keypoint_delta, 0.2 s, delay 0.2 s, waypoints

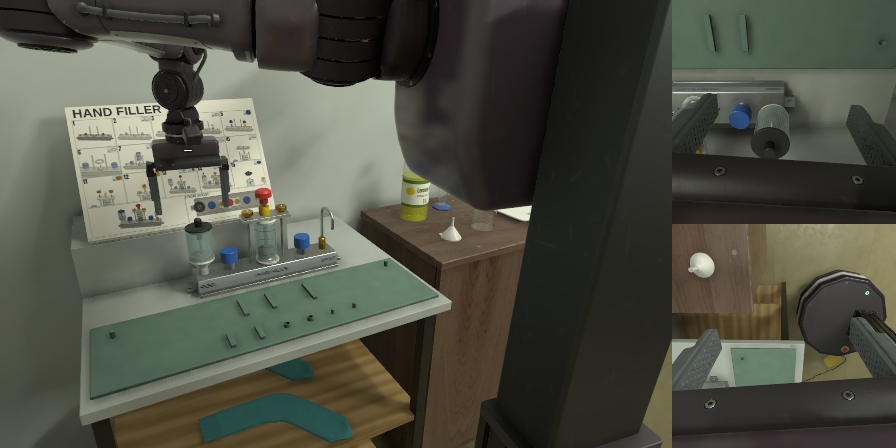R 427 169 1002, 0 100 -1, 55 -1 -84, 110. L -267 291 791, 0 100 0, -93 0 -37, 110. Camera 531, 0 39 92, 100 -1 0

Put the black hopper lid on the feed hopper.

done
